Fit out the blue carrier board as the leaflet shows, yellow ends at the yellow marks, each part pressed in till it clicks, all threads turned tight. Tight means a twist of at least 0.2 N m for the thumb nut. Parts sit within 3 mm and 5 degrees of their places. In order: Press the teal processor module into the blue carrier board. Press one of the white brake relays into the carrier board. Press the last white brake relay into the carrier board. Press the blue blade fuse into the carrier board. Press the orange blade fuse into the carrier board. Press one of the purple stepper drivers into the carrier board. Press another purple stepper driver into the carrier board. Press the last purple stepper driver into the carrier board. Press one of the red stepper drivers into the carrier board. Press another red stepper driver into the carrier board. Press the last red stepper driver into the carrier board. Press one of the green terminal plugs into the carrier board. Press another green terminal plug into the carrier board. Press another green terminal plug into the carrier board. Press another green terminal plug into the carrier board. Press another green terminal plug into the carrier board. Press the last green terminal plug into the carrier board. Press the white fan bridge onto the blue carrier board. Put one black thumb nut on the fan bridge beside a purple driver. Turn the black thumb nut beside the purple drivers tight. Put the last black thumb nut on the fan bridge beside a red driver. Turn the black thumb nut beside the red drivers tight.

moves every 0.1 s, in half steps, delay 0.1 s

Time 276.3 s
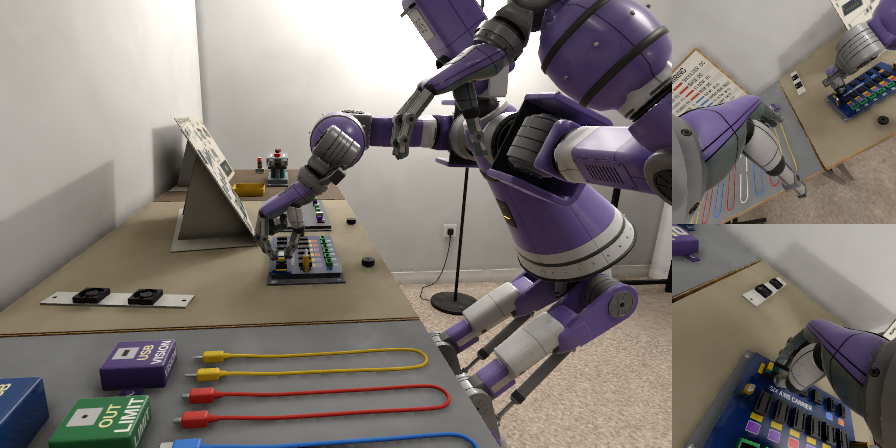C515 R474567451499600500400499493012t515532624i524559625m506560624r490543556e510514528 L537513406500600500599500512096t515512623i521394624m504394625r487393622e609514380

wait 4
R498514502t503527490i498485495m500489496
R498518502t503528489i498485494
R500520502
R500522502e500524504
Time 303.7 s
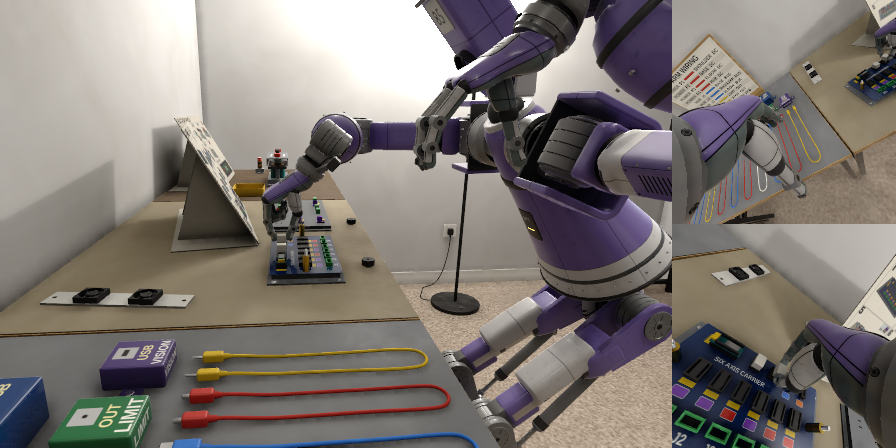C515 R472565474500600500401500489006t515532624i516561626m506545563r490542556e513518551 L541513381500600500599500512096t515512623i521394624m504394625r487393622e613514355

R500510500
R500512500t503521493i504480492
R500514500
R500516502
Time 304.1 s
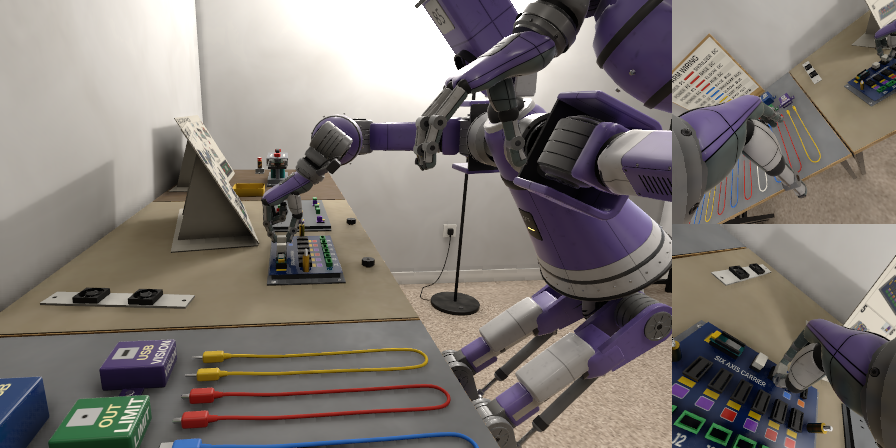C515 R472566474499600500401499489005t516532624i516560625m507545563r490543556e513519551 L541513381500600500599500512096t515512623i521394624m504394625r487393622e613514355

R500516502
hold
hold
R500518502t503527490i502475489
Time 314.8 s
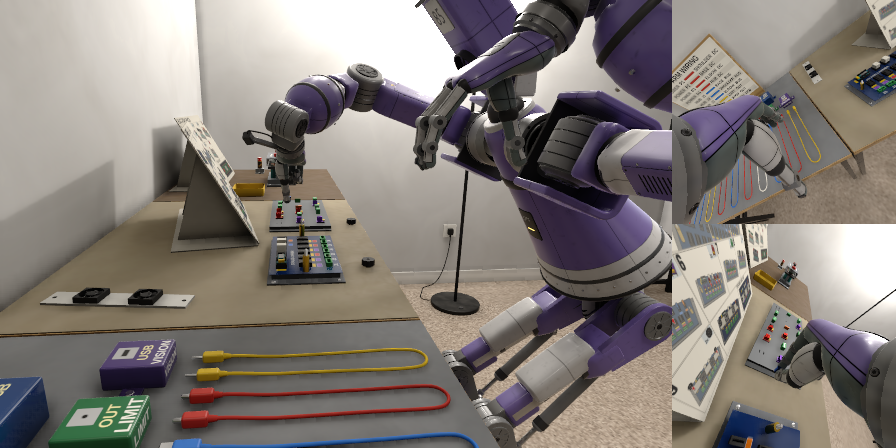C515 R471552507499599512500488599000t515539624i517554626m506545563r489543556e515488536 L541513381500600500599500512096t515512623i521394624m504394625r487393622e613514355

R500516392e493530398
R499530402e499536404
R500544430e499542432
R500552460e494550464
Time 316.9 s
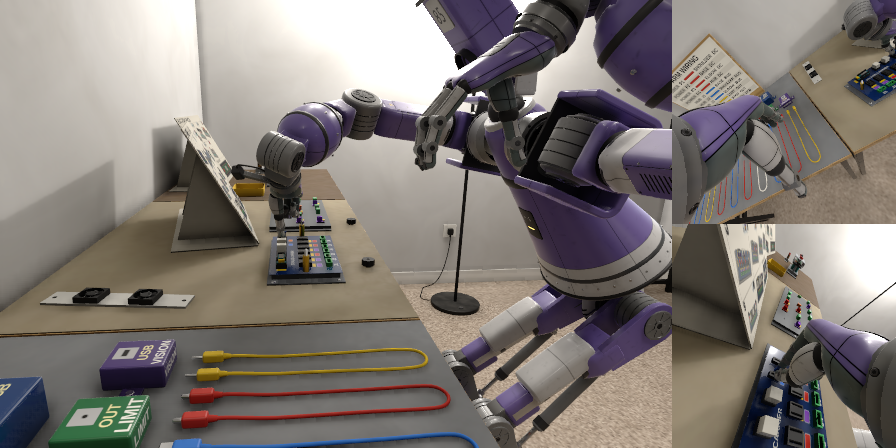C515 R472566482499599511500489599000t516539624i517554626m506545563r489543556e513503510 L541513381500600500599500512096t515512623i521394624m504394625r487393622e613513355

R498506500
R500506500
hold
R500504504
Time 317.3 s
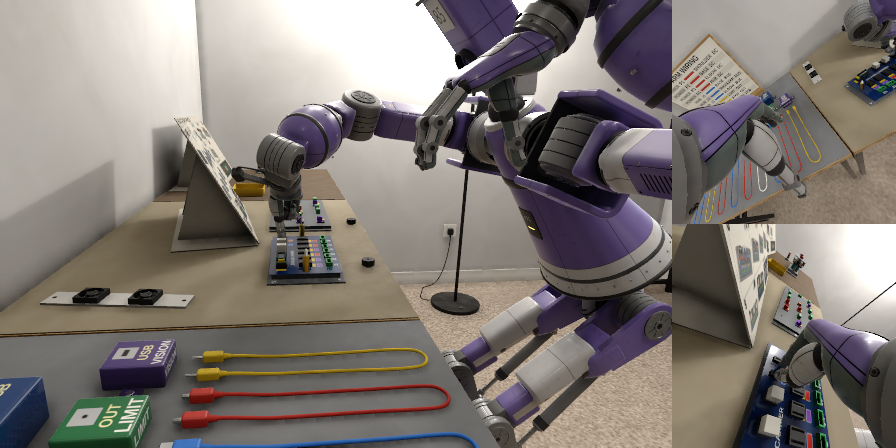C515 R471567482499599512500488599000t516539624i517553626m506545563r489543556e513504510 L541513381500600500599500512096t515512623i521394624m504394625r487393622e613513355

hold
R500504502
R500504498
R500504496
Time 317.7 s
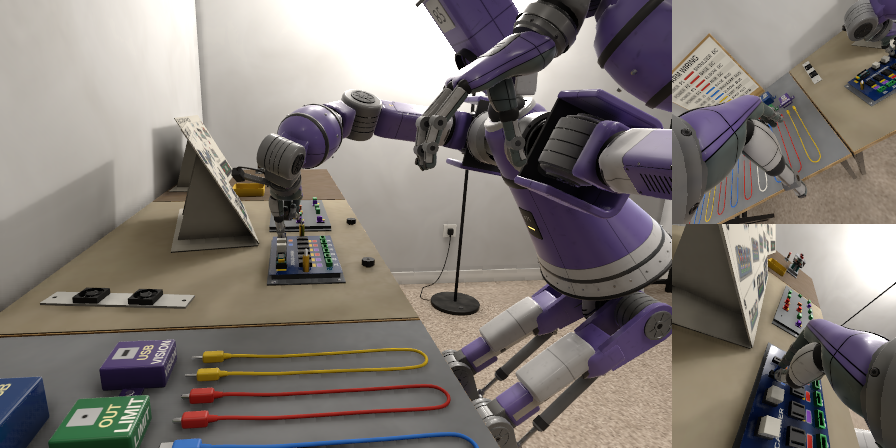C515 R471567482499599511500489599000t516539624i517553625m506545563r489543556e513504511 L541513381500600500599500512096t515512623i521394624m504394625r487393622e613513355

R500504496e498512498
Re498508498
R500504502
R500506502
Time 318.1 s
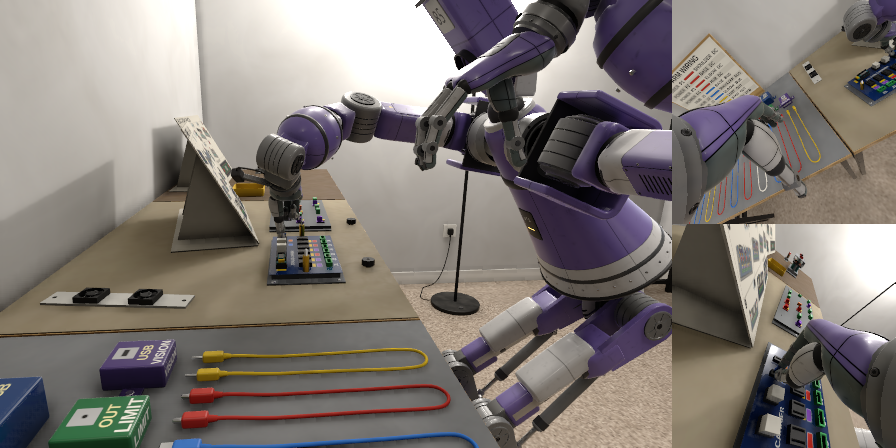C515 R471567482499599512500488599000t516539624i517553626m506545563r489543556e513505510 L541513381500600500599500512096t515512623i521394624m504394625r487393622e613514355

hold
R500508500
hold
hold
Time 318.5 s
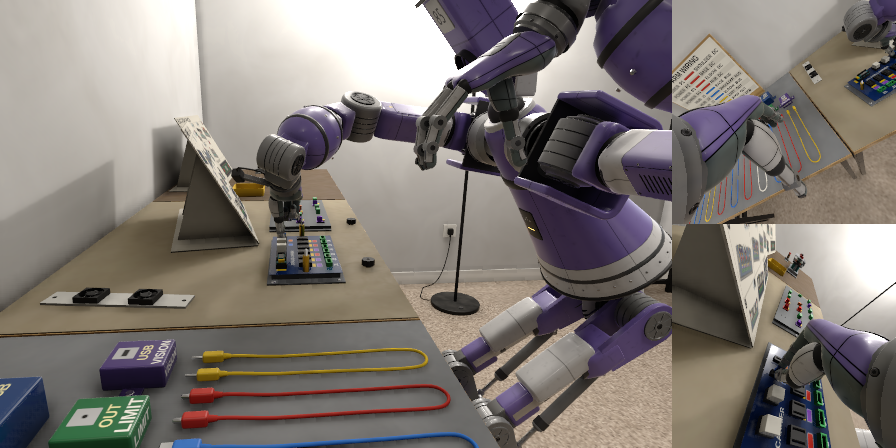C515 R471567482499599512500488599000t516540624i517553626m506545563r489543556e513505510 L541513381500600500599500512096t515512623i521394624m504394625r487393622e613514355

R500508502t502515495i502485494
Rt502520492i503480491
R500512502i504479491
R500514502t503521492
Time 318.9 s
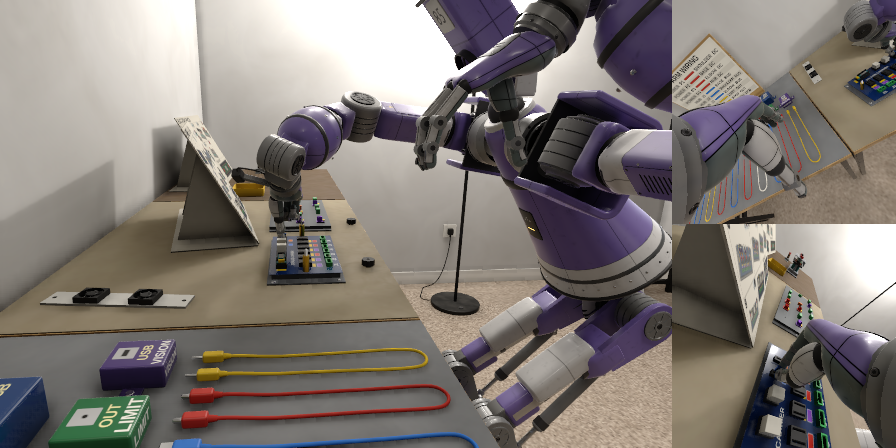C515 R471567482499599511500489599000t516540624i517553625m506545563r489543556e512505510 L541513381500600500599500512096t515512623i521394624m504394625r487393622e613514355

R500516502t503520492i503479490
R500518502
R500518502
R500518502
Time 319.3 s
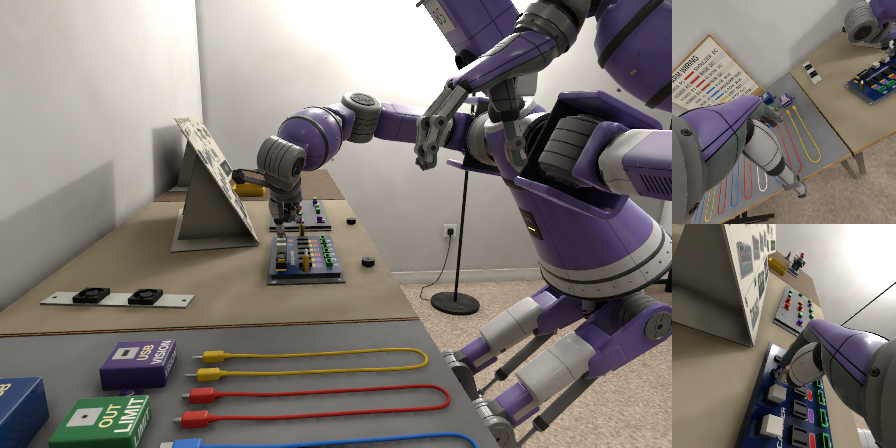C515 R471568482498599511500489599000t515540624i518553625m506545563r489543556e512505510 L541513381500600500599500512096t515512623i521394624m504394625r487393622e613514355

R500520502
hold
hold
Rt502521491
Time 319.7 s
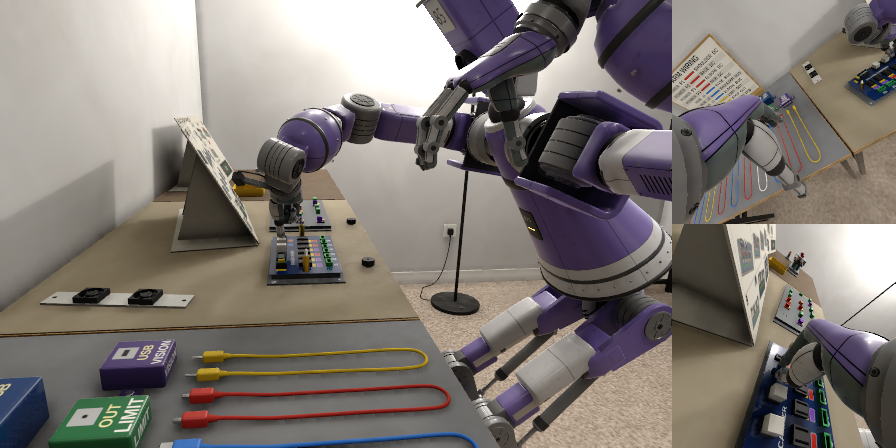C515 R471569482498599511500489599000t515540624i518553625m506545563r489543556e512506510 L541513381500600500599500512096t515512623i521394624m504394625r487393622e613514355

hold
hold
R500510502t502518493i502482492
R500506500t502513496i501487495
R500504500t501504499i501495499
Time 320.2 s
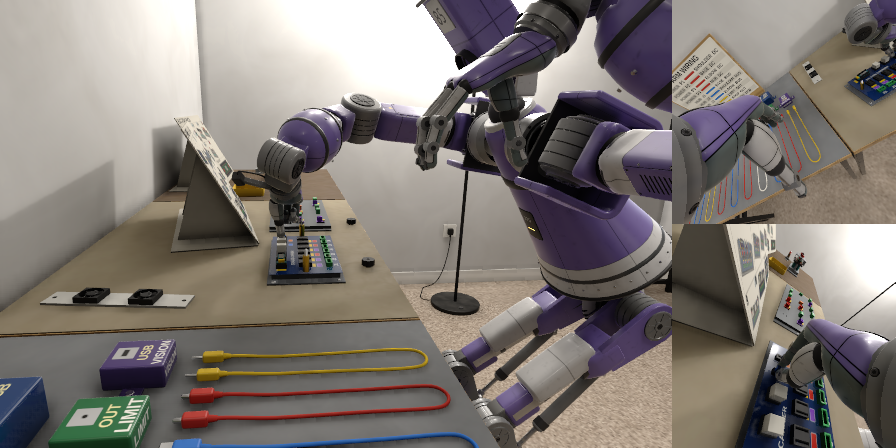C515 R471569482498599511500489599000t515540624i517553625m506545563r489543556e512506510 L541513381500600500599500512096t515512623i521394624m504394625r487393622e613514355

R502502500t501500500i501500500
Rt500499500i501501500
R500500502500498498500t500498499i500501499
R500490502494492498500t500498499i501502499e501474512
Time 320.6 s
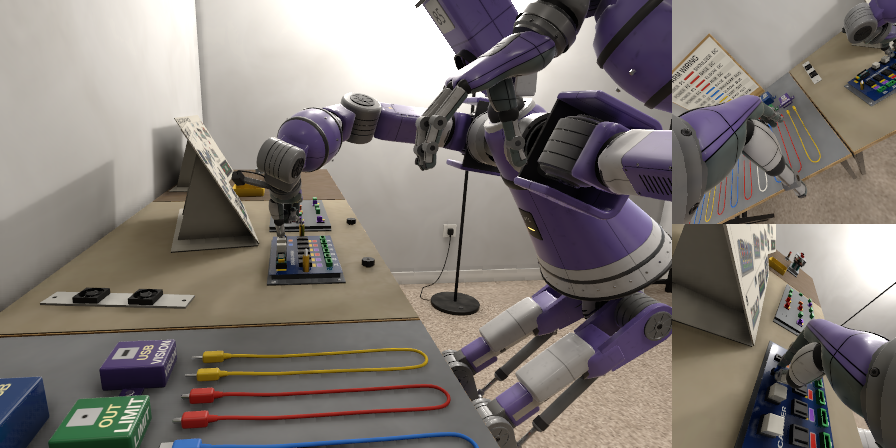C515 R471568482499599511500489599000t515538624i518555626m506545563r489543556e512506510 L541513381500600500599500512096t515512623i521394624m504394625r487393622e613514355

R500478502486486497500t500494500i500506500m500500502r500499502e500456530
R500472502484486497500t500493500i498507499m500499505r500499505e502460536
R500478502486488497500t500495501i498505500m500500506e500474532
R500488500492492500500t500499500i498502500m500500506r501499506e501484520
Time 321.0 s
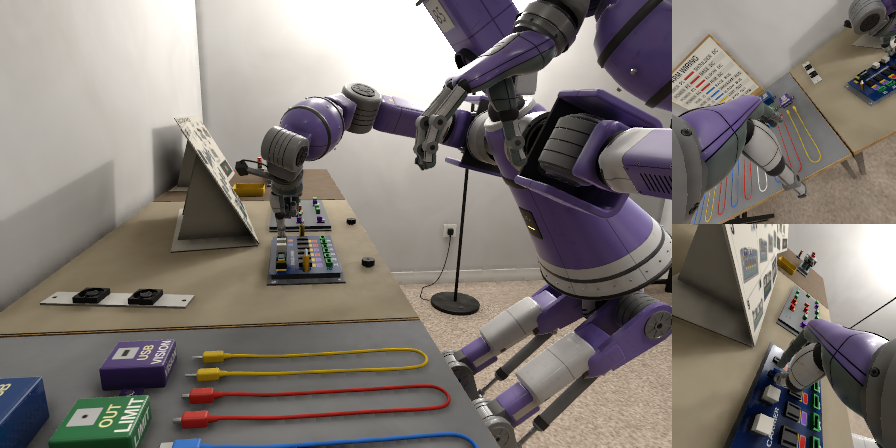C515 R471565482500600504492496600004t515533624i518560625m506544565r489542558e513499515 L541513381500600500599500512096t515512623i521394624m504394625r487393622e613513355

Rm500500502r501499505
Rt500501500m500500502r501499505
Rt500503500i500498500m500499504
Rt500504500i500495500
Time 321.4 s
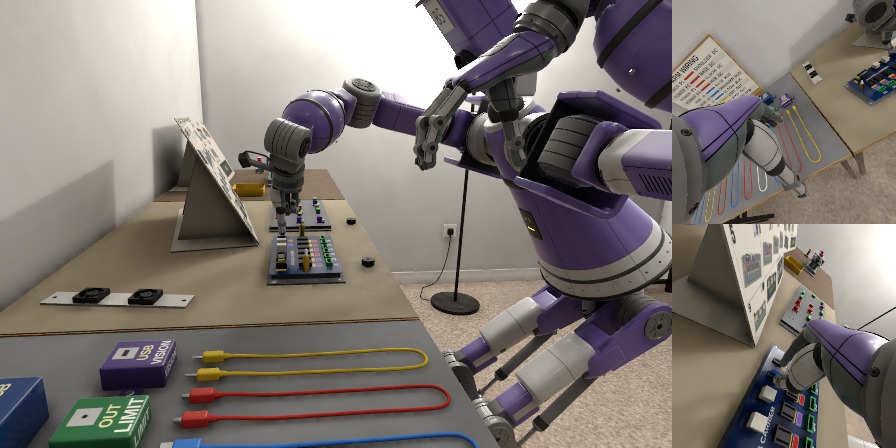C515 R471563482500600500488500599006t515532624i516562625m506544570r490541565e513497517 L541513381500600500599500512096t515512623i521394624m504394625r487393622e613514355

Rt500504500
Rt500504500i500495500
Rt500504500i501495500
Ri501495500
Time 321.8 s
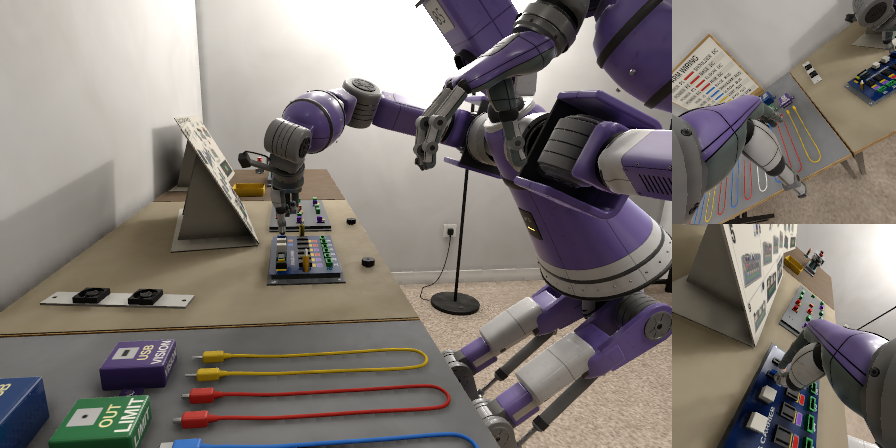C515 R471563482500600500488500599000t515536624i516557626m506543574r490540566e513497517 L541513381500600500599500512096t515512623i521394624m504394625r487393622e613514355

Rt500504500i501495500
Rt500504500
Rt500504500
Rt500503499i500495498
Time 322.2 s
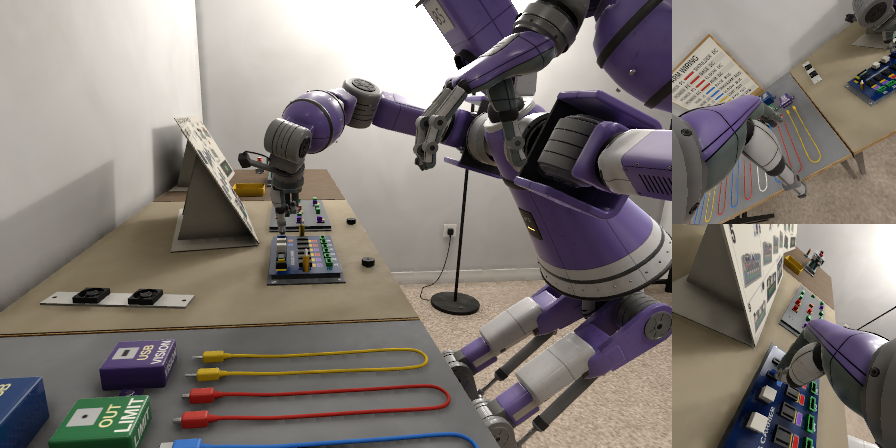C515 R471563482500600500488500599000t515540624i517553626m506543574r490540566e513497517 L541513381500600500599500512096t515512623i521394624m504394625r487393622e613514355

R500502500t500507498i501490497m500500498r500500498
Rt501505498i501493498m500500497r500500497
R500504500m500500497
R500508500m500500497r500500497
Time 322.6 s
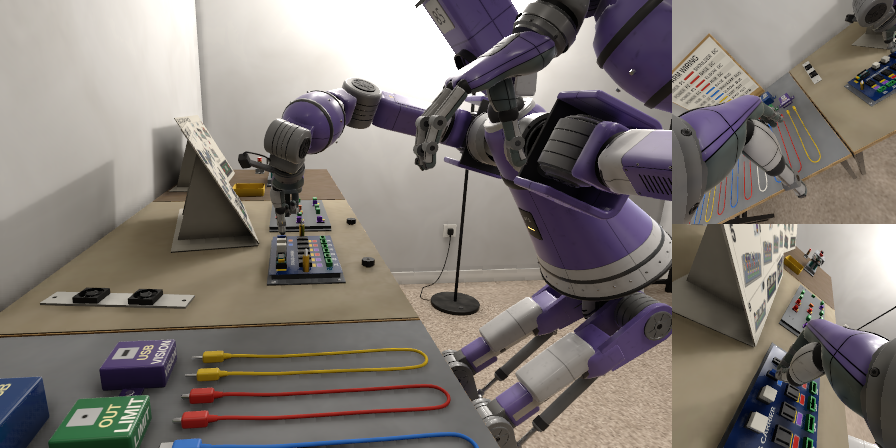C515 R471564482500600500488500599000t515540624i517551626m506543572r490541564e513497517 L541513381500600500599500512096t515512623i521394624m504394625r487393622e613514355

R500510500m500500497
R500510500t500504498i501496498r500501498
R500508500
R500508500
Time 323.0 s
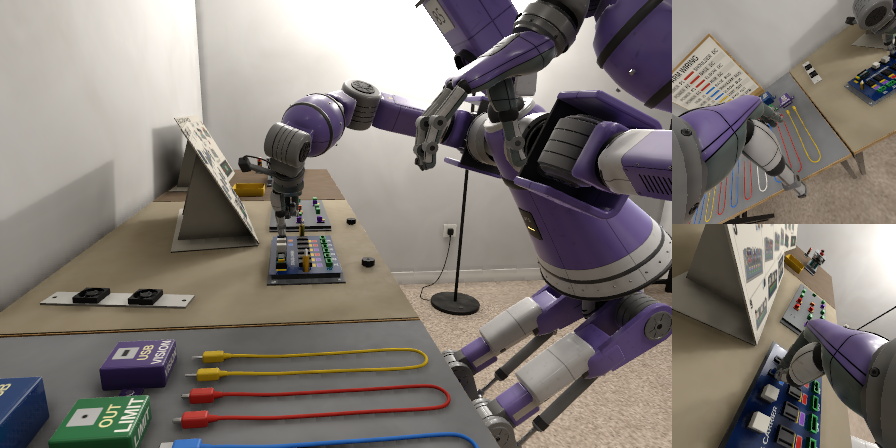C515 R471565482500600500489500599000t515539624i517550625m506543569r490541561e512498517 L541513381500600500599500512096t515512623i521394624m504394625r487393622e613514355

R500510500t500505499i500499500m500500501
R500512500r500499501
R500514500
Rt501509497i501496498
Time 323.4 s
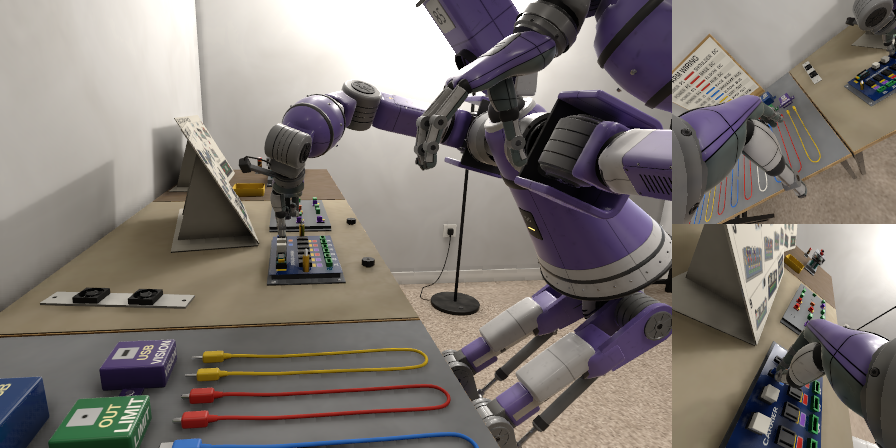C515 R471566482499600501489499599000t515538625i517549625m506543569r490541561e512499517 L541513381500600500599500512096t515512623i521394624m504394625r487393622e613514355

Rt501513496i501492497m500501498r499501498
R500514498i502489496m500500497r500500497
Rt501509497i501493497r500501497
Rm500500499
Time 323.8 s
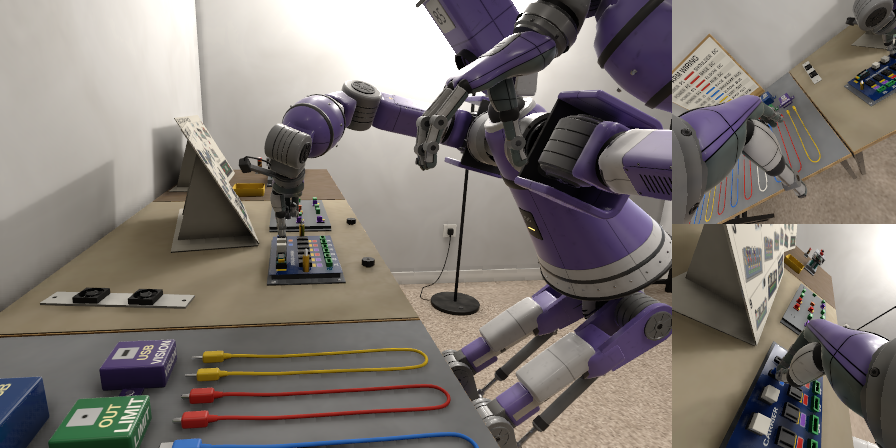C515 R471566482499600501489499599000t514539625i518548625m506544567r490541559e512499517 L541513381500600500599500512096t515512623i521394624m504394625r487393622e613514355

R500508498t501510497i500493497r500501500
R500498498
R500490498t501507498i500500499m500500502r500500502
R500484500t501498499i498514503m500500505r500499505
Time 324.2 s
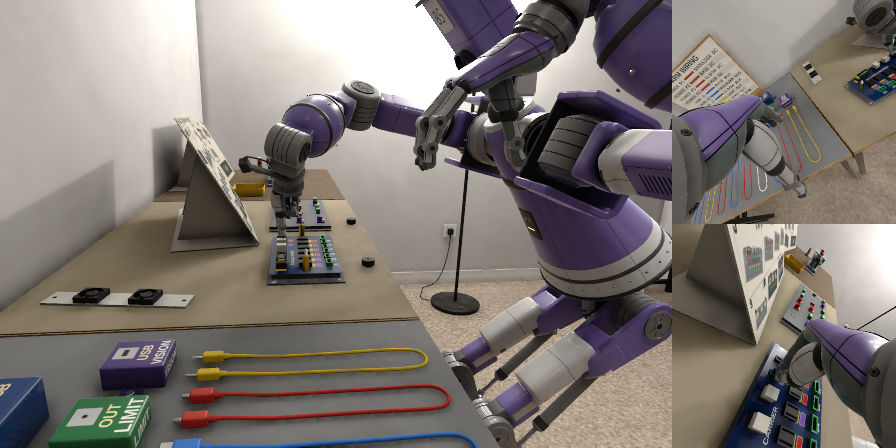C515 R471565482500600500489500599000t514538625i517547624m506544567r490542559e512499517 L541513381500600500599500512096t515512623i521394624m504394625r487393622e613514355

R500480500t501492499i498517501m500500506r500498506
R500480500t501491499i498516501m500500506r500499505
R500486500t500492500i498512499
R500492500i499505499
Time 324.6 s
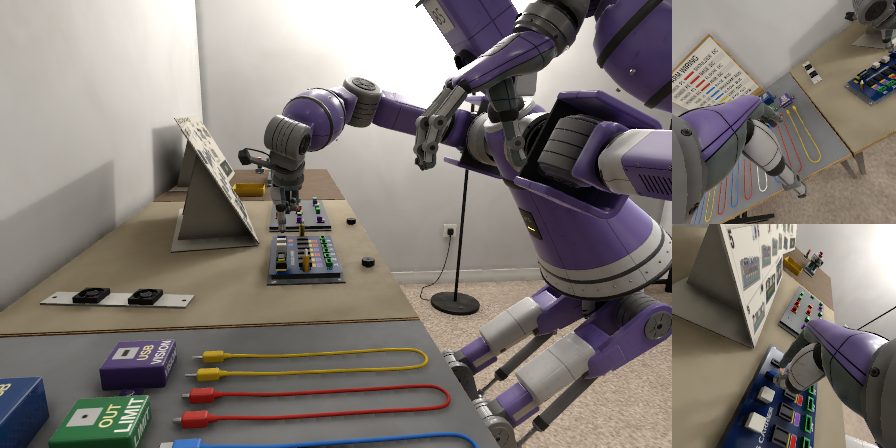C515 R471561482500600500488500599007t515531624i515562626m506544574r490540565e513497518 L541513381500600500599500512096t515512623i521394624m504394625r487393622e613514355

hold
hold
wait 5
R500488500
R500476504t500502500i500499500
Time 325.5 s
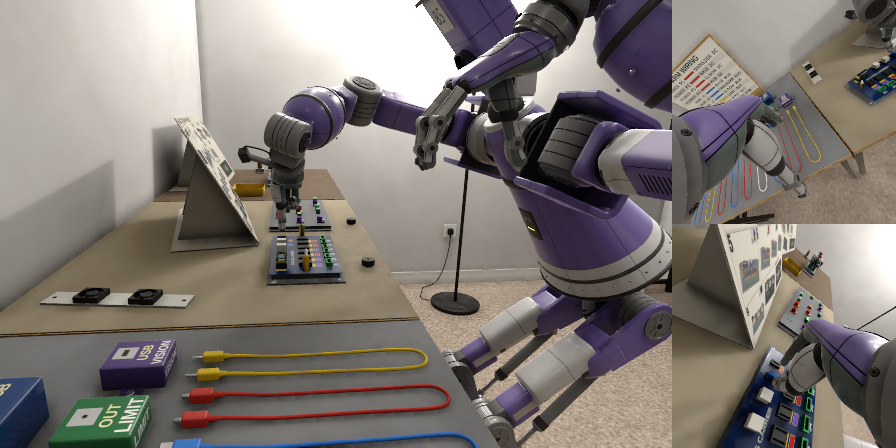C515 R471561482500600500488500599011t515528624i515565625m506544575r490540566e513496518 L541513381500600500599500512096t515512623i521394624m504394625r487393622e613514355

R501470524t500504500i500498500m500500499
R502472548t500502500i500499500
R500480574502502500500t500503500i500498500
R501490594504504500500t501506498i501494498m500500498r500500498e512464571
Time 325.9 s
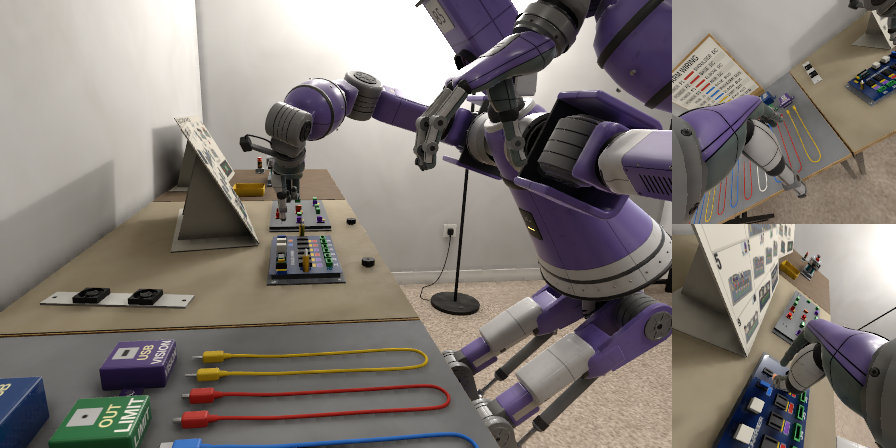C515 R472555487500600500488500599008t515531624i515563625m506544574r490540566e513492523 L541513381500600500599500512096t515512623i521394624m504394625r487393622e613514355

R500496608504504500500t500501500i500499500m500500501r500500501e516464575
R503498606504504500500t500498501i500502501r500500501
R502500610504506498500
R500500608506504498500
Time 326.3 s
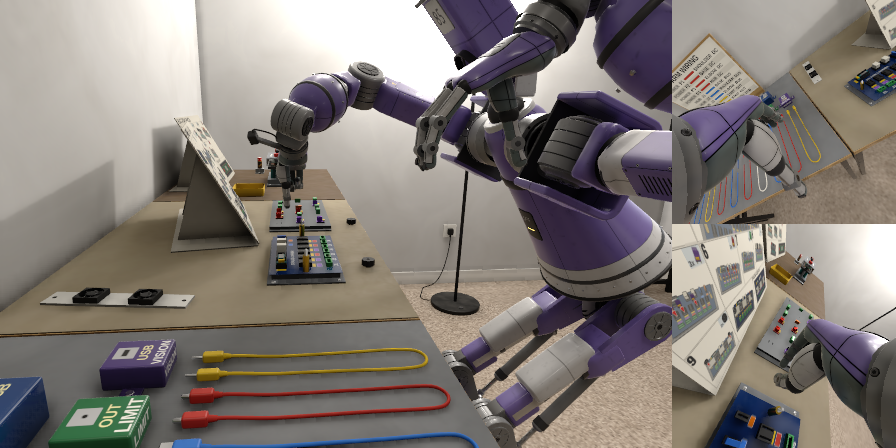C515 R472554511499600503492497600006t515532624i515563625m507544574r490540566e517486544 L541513381500600500599500512096t515512623i521394624m504394625r487393622e613514355

R503500606506504500500t500499500
R502500608506504500500
R502500610506504500500
R500500610506504500500
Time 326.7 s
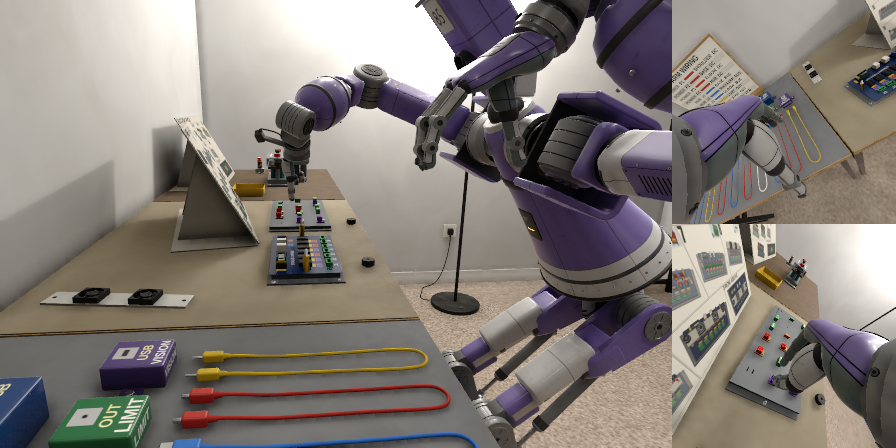C515 R472554531500600506494494600008t515530625i516564626m506544575r490540566e521486557 L541513381500600500599500512096t515512623i521394624m504394625r487393622e613514355

R501500606506504500500
R503504606506506500500e535520566
R503514598e531542566
R501526590504504500500
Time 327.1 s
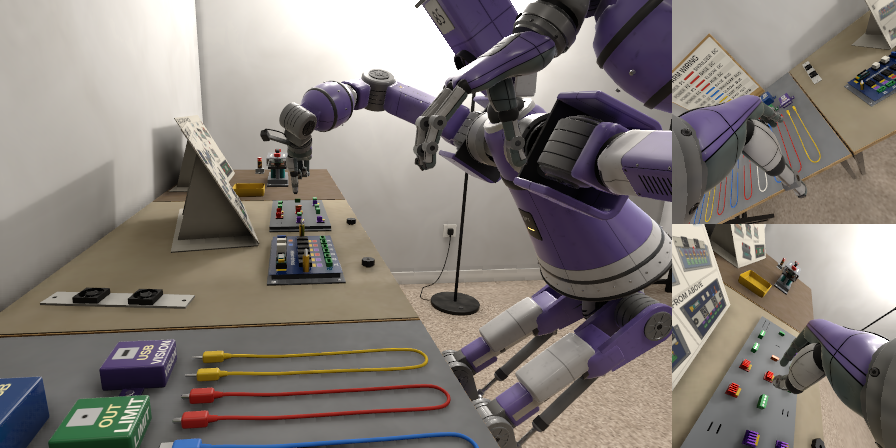C515 R473554555500600510497490599008t515530625i516564626m506544575r490540566e529489571 L541513381500600500599500512096t515512623i521394624m504394625r487393622e613514355

R501540566
R500544538
R501538516
R500526504
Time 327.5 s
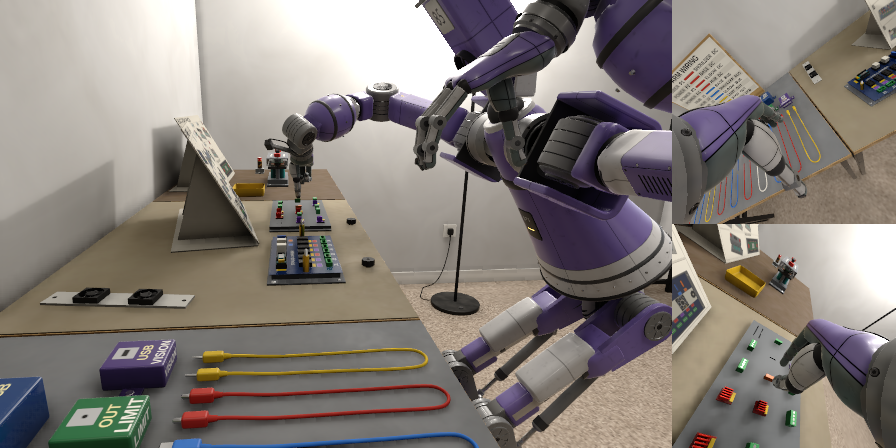C515 R473562569500599511499489599008t515530625i516564626m506544575r490540566e533496580 L541513381500600500599500512096t515512623i521394624m504394625r487393622e613514355

R500512500
hold
hold
hold
hold
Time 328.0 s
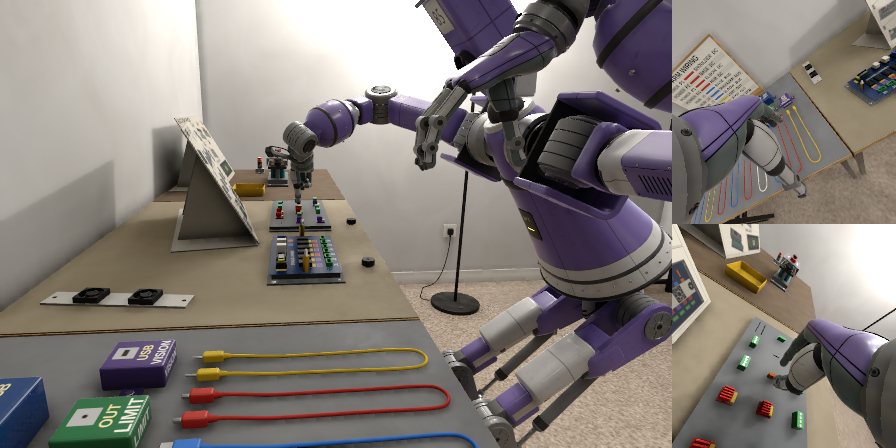C515 R473565570500599512499488599008t515530625i516564626m506544575r490540566e532498580 L541513381500600500599500512096t515512623i521394624m504394625r487393622e613514355

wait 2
R500506500
R500514500500500502500
R500520502
R500522502
R500518500
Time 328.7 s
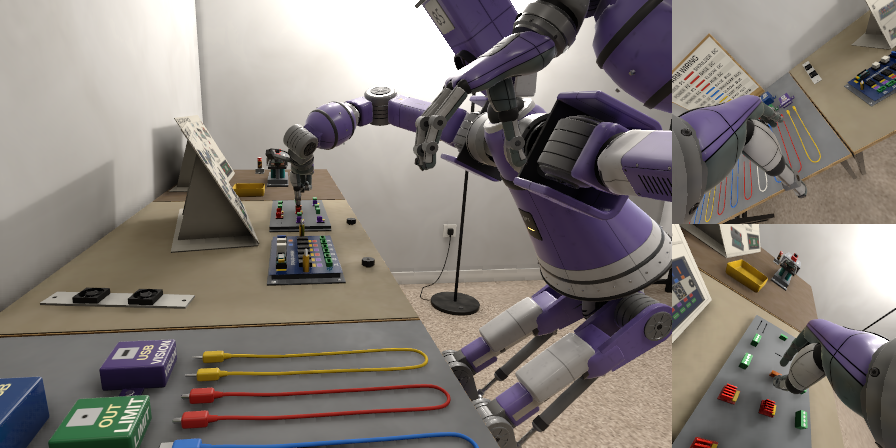C515 R473567570499599512499488599008t515530625i516564626m506544575r490540566e532499580 L541513381500600500599500512096t515512623i521394624m504394625r487393622e613514355

R500512500t500504500i500496500
R500506500t500506500i500494500
R500504500i500494500
R500504500t500505500i501493500
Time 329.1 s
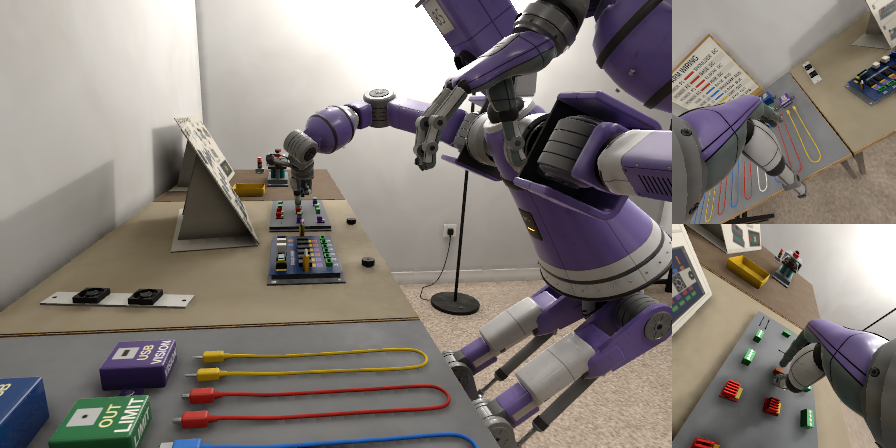C515 R473570570499599512499488599004t515533625i515561626m506544575r490540566e532500580 L541513381500600500599500512096t515512623i521394624m504394625r487393622e613514355

R500504500t500505500i501494500
Rt500505500i501493500
R500502502t500501499i500497499
R500502502t501505498i501493497m500500499r500500499
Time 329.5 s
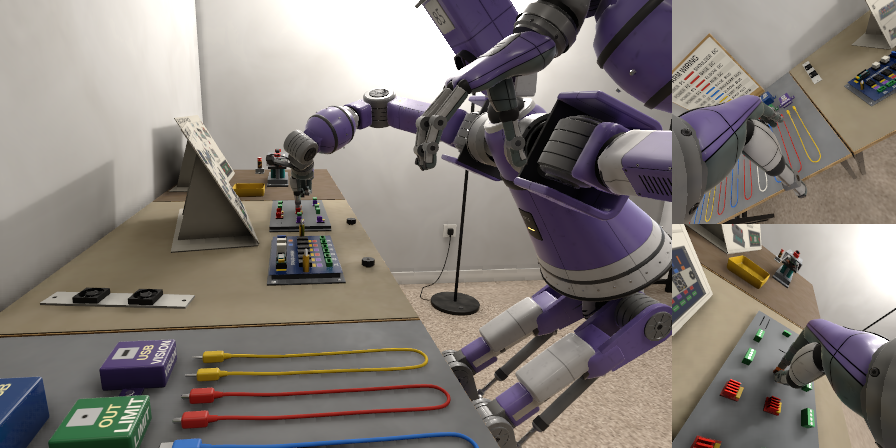C515 R473570570499599512499488599000t515537625i516555627m506544575r490540566e531500580 L541513381500600500599500512096t515512623i521394624m504394625r487393622e613514355

R500500500t501510496i502490496m500500497r500500497
Rt502515495i502490496
Rm500500497r500500497
Rt502514496i501492497m500500497r500500497
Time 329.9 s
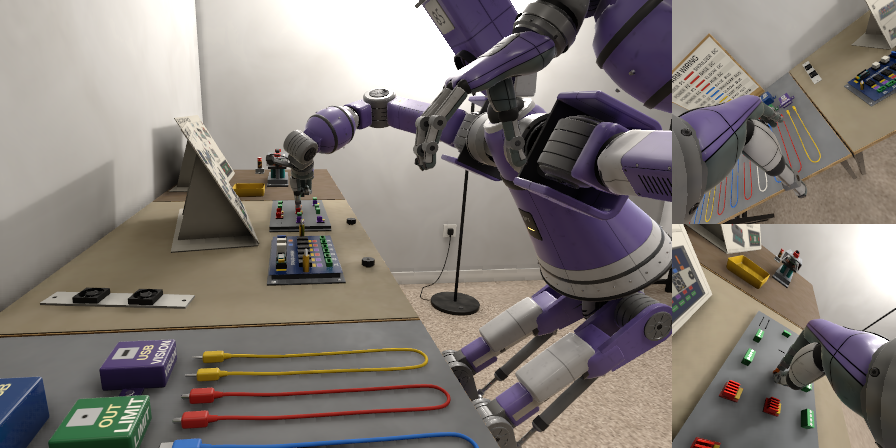C515 R473570570499599512499488599000t515536625i517551625m507544572r490540564e532500580 L541513381500600500599500512096t515512623i521394624m504394625r487393622e613514355

Rm500500497r500500497
R500498500
R500488500i501494497m500500497r500500497
R500472498
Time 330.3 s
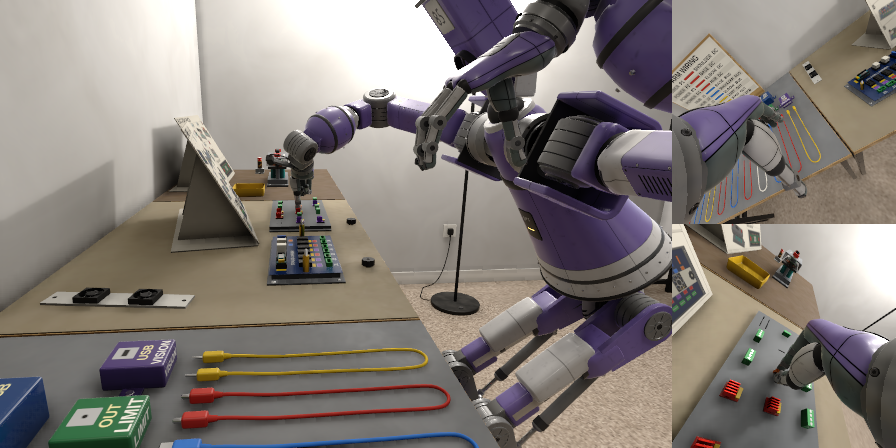C515 R473570570499599512499488599000t515535625i517551625m507544569r490540561e531500580 L541513381500600500599500512096t515512623i521394624m504394625r487393622e613514355

R501448490
R499430478t502513496i501495498m500500497r500501498
R498430452
R498444426m500500497r500501498e476464457
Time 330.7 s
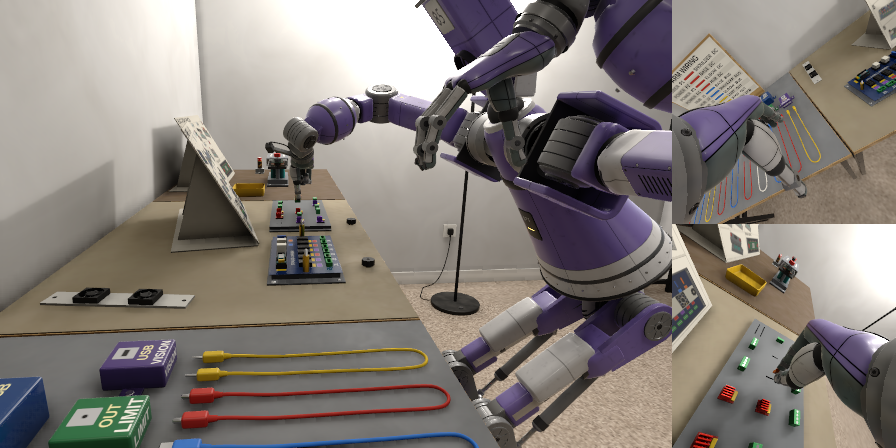C515 R473560568499599512499488599000t515535625i517551625m507544566r490541558e533496579 L541513381500600500599500512096t515512623i521394624m504394625r487393622e613514355

R497466406m500501498r500501499
R495486398
R495498394
R497502394t503513496r499501499
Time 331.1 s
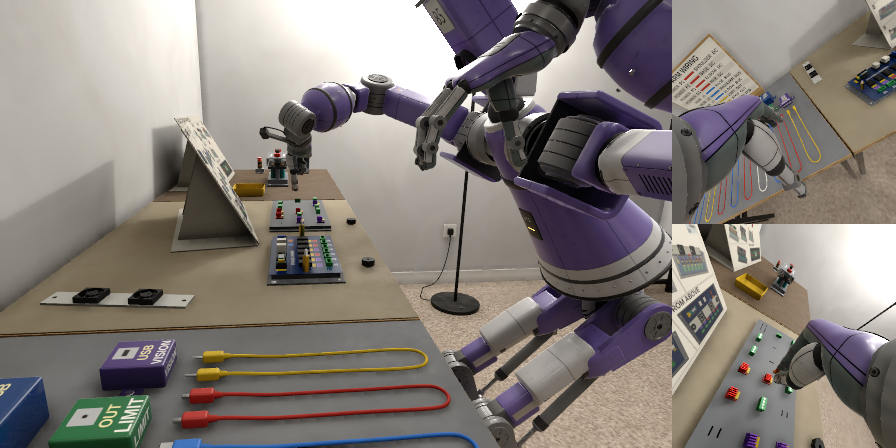C515 R472552546499599512499488599000t515535625i517551625m507545563r490542556e523491564 L541513381500600500599500512096t515512623i521394624m504394625r487393622e613514355

R497500394
R496500392e469490410
R496500392e475482401
R495500394e479490401
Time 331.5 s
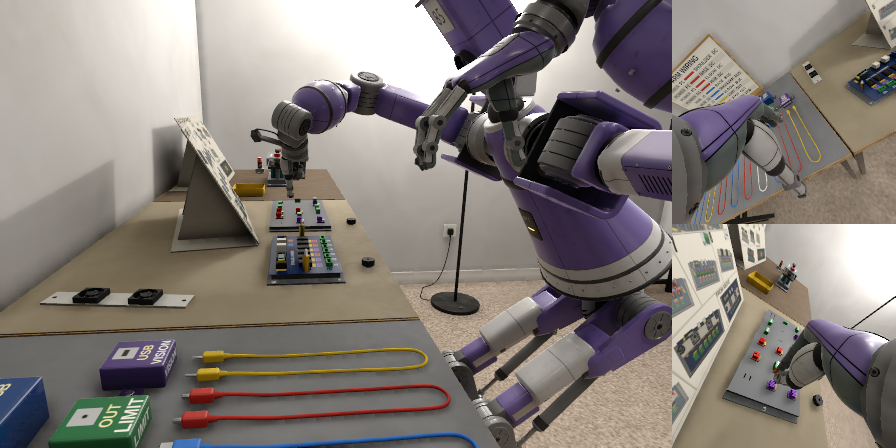C515 R471552526499599512499488599000t515535625i517551625m507545563r489543556e518490551 L541513381500600500599500512096t515512623i521394624m504394625r487393622e613514355

R498502392500500500500e485496399
R498506392e492498391
R497518400
R496532414
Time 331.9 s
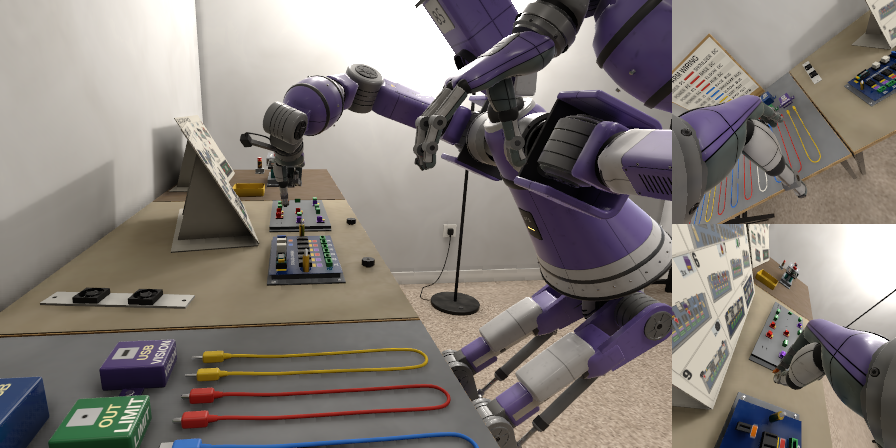C515 R471553503499599512500488599000t515535625i517551625m507545563r489543555e515489529 L541513381500600500599500512096t515512623i521394624m504394625r487393622e613514355

R497546442
R498548468
R501540486
R500526496t502514495i500496498
